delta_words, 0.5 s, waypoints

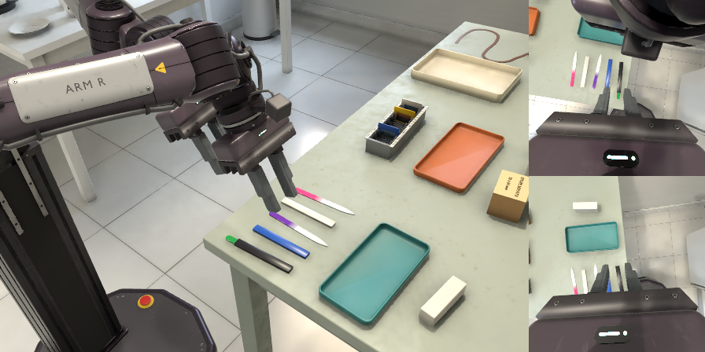R -6 473 517, 34 91 -25, -67 4 -74, 28. L -92 471 605, 41 87 -26, -58 3 -82, 24. Camera 655, -4 64 77, 100 6 0

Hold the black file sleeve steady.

R away 14 tipnear 2 ccw 6 tipleft 1 L left 9 down 3 near 6 tipnear 2 cw 1
